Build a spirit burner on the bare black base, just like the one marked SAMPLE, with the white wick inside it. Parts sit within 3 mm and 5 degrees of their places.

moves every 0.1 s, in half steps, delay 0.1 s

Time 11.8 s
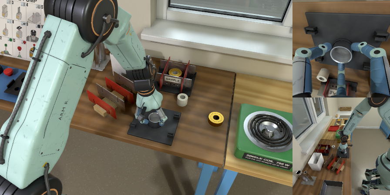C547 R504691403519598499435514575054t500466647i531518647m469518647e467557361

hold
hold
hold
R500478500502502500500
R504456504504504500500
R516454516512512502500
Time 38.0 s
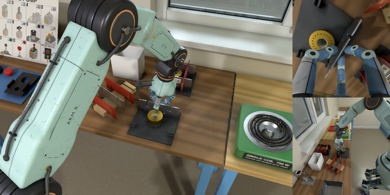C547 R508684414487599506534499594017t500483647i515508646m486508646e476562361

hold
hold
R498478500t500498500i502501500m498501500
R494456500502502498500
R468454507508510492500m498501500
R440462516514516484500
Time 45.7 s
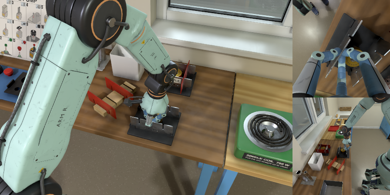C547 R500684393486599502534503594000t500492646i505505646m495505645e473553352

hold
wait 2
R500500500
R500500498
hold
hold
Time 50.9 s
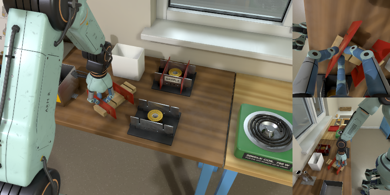C547 R452683422489599509567501574013t500486647i512507647m487507647e450552363

Rt500505500i495497500m504497500
Ri495497500m505497500
Rt500500499i495496500m501500500
R500502500t500506497i494495496m506496496
Rt500514492i485490488m515491489
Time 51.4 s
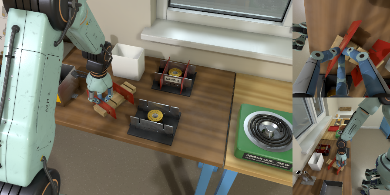C547 R452684422489599509567501574003t500489647i506505648m492505647e450552364

Rt500521488i477486480m523486482
Rt500522487i476485479m524486481
R500490500m523486482
R500474500
R504460498500508500500
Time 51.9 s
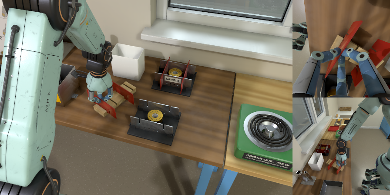C547 R452681422489599509567501574000t500491646i504504646m494504645e450551362

R514452494502520498500
R522452489504528496500
R526454489508534496500
R530456487510536496500
R534460485510536494500
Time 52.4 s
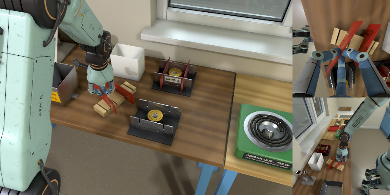C547 R458669420496599517584495554000t500491646i504504646m494504645e449543351

R538464485510536494500
R544470483512536494500
R549480481508536496500
R551488481504536500500
R554492482500538504500
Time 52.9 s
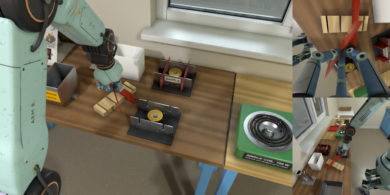C547 R469662416506597524596488525000t500491646i504504646m494504645e449539342

R554498482496536506500
R555502480494536506500
R554504482492536506500
R554510482492536508500
R554516482492536508500
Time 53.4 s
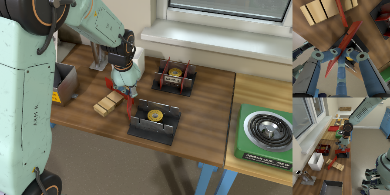C547 R484663410507598518599495491000t500491646i504504646m494504645e453540342

R548518483494534508500
R540516487496530506500
R526510491498520504500
R510504496498508500500
hold
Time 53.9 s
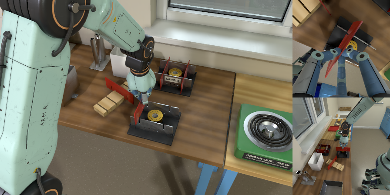C547 R494667406505599512594500466000t500491646i504504646m494504645e459543345

hold
R500498500
hold
hold
R500498500
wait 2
R500500504500498502500
R500502508502498504500
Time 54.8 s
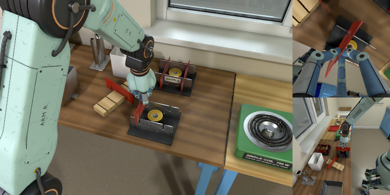C547 R494667407505599512594500467000t500491646i504504646m494504645e459543346

R500504506
R500506502
R500512500
R500520500
R500528500
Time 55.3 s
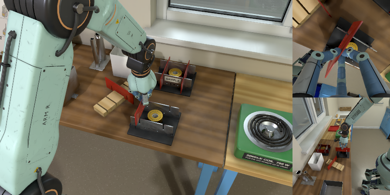C547 R494670407503599513594501467000t500491646i504504646m494504645e461545348

R500532498
R500528498
R500524500
R500526500
R500530500
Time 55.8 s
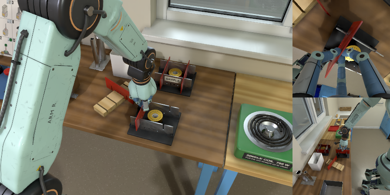C547 R494678407503599513594501467000t500491646i504504646m494505645e463548352

R500530500
R500524500
R500514500
hold
hold
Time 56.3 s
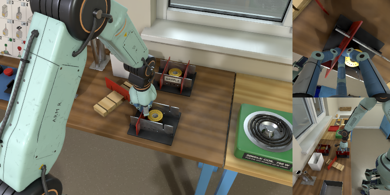C547 R494684407503599513594501467000t500491646i504504646m494505645e465551355

R500500500t500515491i482488486m517489487
Rt500505497i494496496m506496496
Rt500499500i501500500m499500500
Rt500497500i503501500m497501500
Rt500496500i504502500m496502500
R498500500t500493500i508503500m495502501
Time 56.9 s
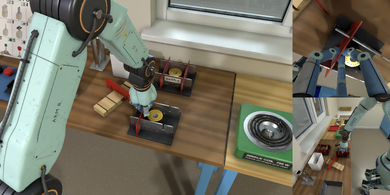C547 R494684407503599513594501467006t500488646i507506646m491506645e465551355

Rt500495500i509503500m494502501
Ri506502500
hold
hold
hold
R500480500500498500500t500498500i502501500m498501500
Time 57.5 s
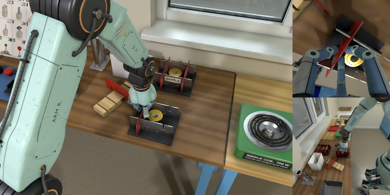C547 R494684407503599513594501467018t500483646i515509646m486508646e465551355

R498460502500496500500
R490460510502484496500
R483470521504472492500
R479476529506468490500
R477480531508468490500
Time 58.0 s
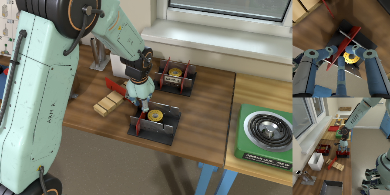C547 R491675411505599516598498482022t500481646i517510646m484509646e460547351

R475484531508468488500
R473488531508466488500
R473494533508466490500
R473496535508468490500
R471498535506468490500
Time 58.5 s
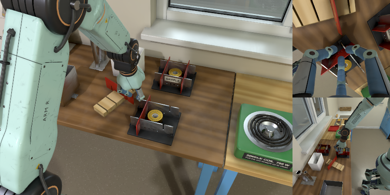C547 R485672420510596524598487512022t500481646i517510646m484509646e456545351

R471498535504466490500
R471500537504464490500
R473500535502466492500
R473502535502466492500
R471502537502466490500
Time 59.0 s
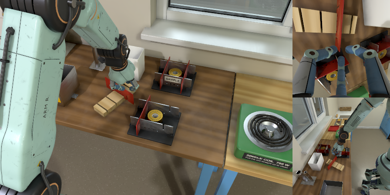C547 R477672430509595530588478542022t500481646i517510646m484509646e454547355

R471504537500466490500
R471504535500466490500
R475504533502470490500
R479506527502476492500
R488502516500486494500
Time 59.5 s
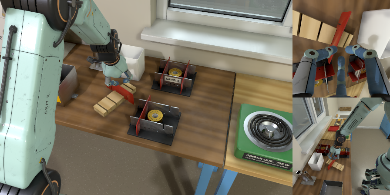C547 R470673440509594533568470567022t500481646i517510646m484509646e451550361

R496500504
hold
hold
R502514500488500512500
R504526502475498523500
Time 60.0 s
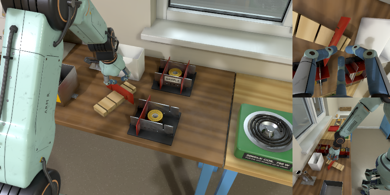C547 R469673441509594532565470570022t500481646i517510646m484509646e452552362

R502530506471496527500
R502530504473496525500
R500532502482498517500
R500530500492500508500
R500520500496500504500
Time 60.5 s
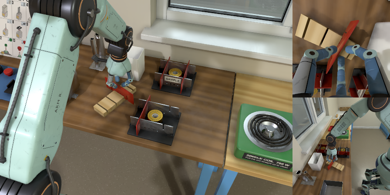C547 R469682441489599511567499574022t500481646i517510646m484509646e458562372

hold
hold
hold
Rt500505500i497498500m504498500
hold
Ri497498500m504498500
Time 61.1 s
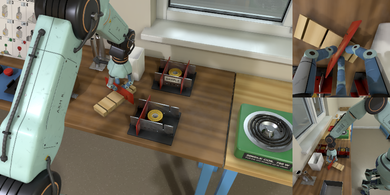C547 R469684441488599510567501574019t500483646i516509646m485509647e458563372

Rt500505500i497498500m504498500
Ri497498500m504498500
Rt500505500i497498500m504497500
Rt500505500i496498500m504497500
Rt500499500i496498500m500499500
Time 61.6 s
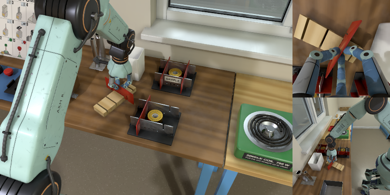C547 R469684441488599510567501574008t500489647i511507646m490506647e458563372

Rt500499499i496497500
Rt500499499i496497500
Ri496497500
Rt500509496i492495494m510494494
Rt500517491i483490487m520489487
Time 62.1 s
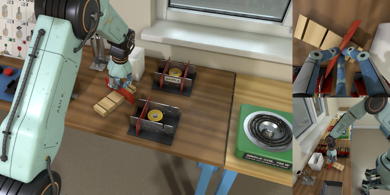C547 R469684441488599510567501574005t500488647i507505647m490505647e458563372

Rt500522486i478486480m526485480
R500490500t500520487i478486481
R500474500t500520488
R500458498502506498500
R500444498504514498500
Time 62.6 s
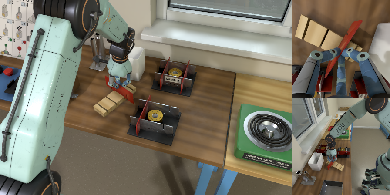C547 R469680441488599510568501574000t500491646i505504645m494504645e457560370

R504436496506524496500
R510434490510530494500
R519444477512532492500
R533456467512532490500
R545470459514534490500
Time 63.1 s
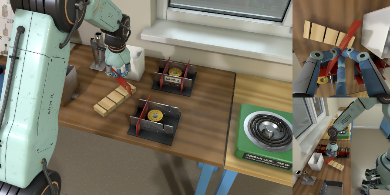C547 R472665437498598521583490554000t500491646i505504645m494504645e454548357

R549484455514534490500
R553492452512534492500
R555498450510534494500
R559500448506534500500
R561500448500534504500
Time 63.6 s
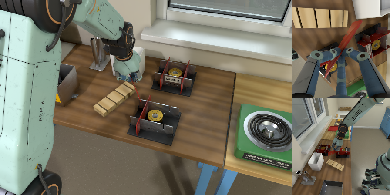C547 R487661425513595530595480523000t500491646i505504645m494504645e455542346

R561500450494536508500
R561502450492536512500
R557504452492532512500
R557506452490532514500
R557510454490532514500
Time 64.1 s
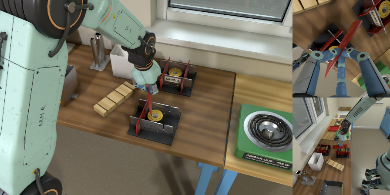C547 R503662410512597521599490492000t500491646i505504645m494504645e460543343

R553516456492532512500
R545516461494528510500
R535514471498520508500
R521510481498514504500
R510502492
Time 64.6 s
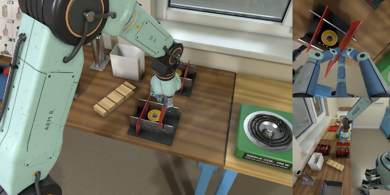C547 R515667400505599515595500468000t500491646i505504645m494504645e467545344

hold
hold
hold
R498504502500498502500
R498510504500498504500
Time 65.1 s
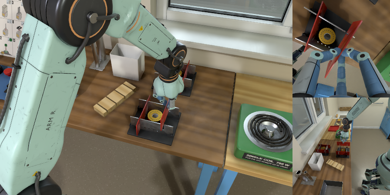C547 R515667399505599514594500467000t500491646i505504645m494504645e468546344

R500516502
R500520500
R500526500
R500532500
R500530498
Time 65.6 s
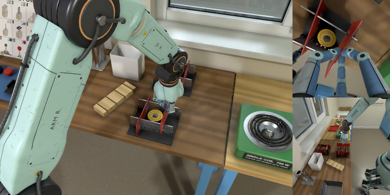C547 R515674399504599514594501467000t500491646i505504645m494504645e471549347

R500524500
R500526500
R500530500
R500528500
R500524500
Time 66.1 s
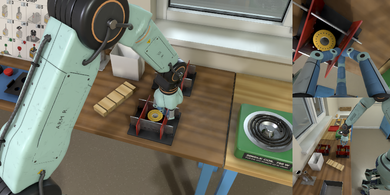C547 R515682399504599514594501467000t500491646i505504645m494504645e474552350

R500514500
hold
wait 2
R500500500t500510495i488493492m512493492
Rt500501500i499500500m501500500
Rt500498500i502501500m498501500
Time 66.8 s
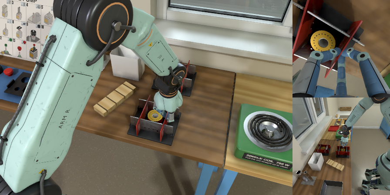C547 R515684399504599514594501467000t500490646i505504645m494504645e475554351

Rt500496500i504502500m497502500
Rt500494500i506503500m495502500
Rt500494500i507503501m494502501
Rt500497500i506502501m495502501
hold
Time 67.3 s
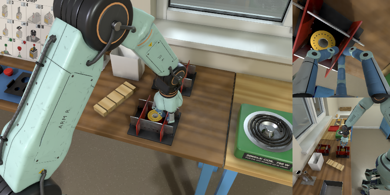C547 R515684399504599514594501467012t500484646i511508646m489507646e475553351

Rm498501500
hold
hold
R500476500t500488500i511506500m489506500
R496448498502500498500t500487500i512507500m488507500
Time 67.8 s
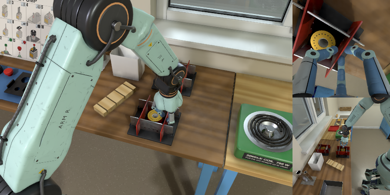C547 R515683399504599514594501467018t500483646i514509646m485509646e474552350

R488424492506500490500
R478412489512500484500
R464408483512502484500
R451416477508502488500t500499500
R441450474506500494500
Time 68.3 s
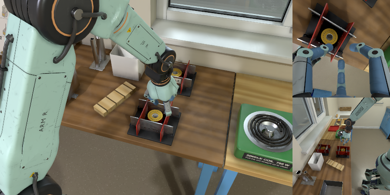C547 R509661397515596522594493466044t500470646i526515646m474515646e457538334

R433484470504500498500
R443504476
R460508483500500500500
R480506491
R494502498500500500500
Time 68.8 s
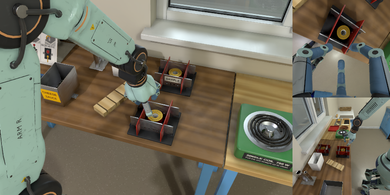C547 R495657391518595524594491466045t500469646i526515646m474515646e449534327

hold
hold
hold
hold
hold
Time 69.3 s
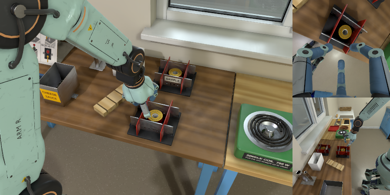C547 R495658391518595524594491466045t500469646i526515646m474515646e449534327

hold
hold
hold
hold
hold
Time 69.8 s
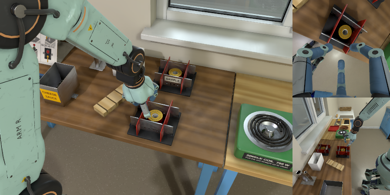C547 R495658391518595524594491466045t500469646i526515646m474515646e449534327

done
